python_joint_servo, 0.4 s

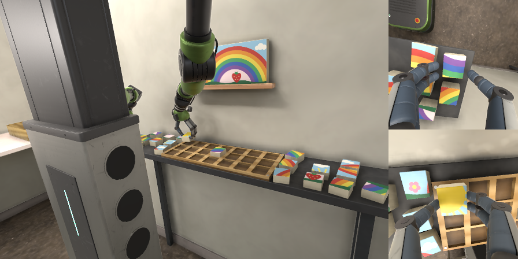R joints -45 28 49 23 -48 121, 493 205 59, 17 -11 -98, -1 -99 11, 45, tips 0 -31 145, 12 31 146, -12 31 146. L joints 37 3 83 -38 -71 -117, 374 528 62, -10 -1 -99, -6 100 0, 53, tips 0 35 145, 12 -35 147, -12 -35 147. Torso joints 816. Base. Camera -329 -454 408, 77 57 -29, 57 -82 -10
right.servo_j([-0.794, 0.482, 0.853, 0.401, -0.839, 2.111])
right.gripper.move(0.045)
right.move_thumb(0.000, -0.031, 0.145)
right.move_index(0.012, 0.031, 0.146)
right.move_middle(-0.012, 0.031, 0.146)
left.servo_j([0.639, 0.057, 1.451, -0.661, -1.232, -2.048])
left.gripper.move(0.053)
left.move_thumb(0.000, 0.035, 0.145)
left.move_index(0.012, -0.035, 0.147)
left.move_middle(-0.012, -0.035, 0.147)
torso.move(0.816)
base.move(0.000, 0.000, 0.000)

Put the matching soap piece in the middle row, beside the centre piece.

right.servo_j([-0.801, 0.503, 0.775, 0.413, -0.782, 2.099])
right.gripper.move(0.030)
right.move_thumb(0.000, -0.018, 0.142)
right.move_index(0.012, 0.020, 0.144)
right.move_middle(-0.012, 0.020, 0.144)
left.servo_j([0.658, 0.027, 1.462, -0.644, -1.165, -2.035])
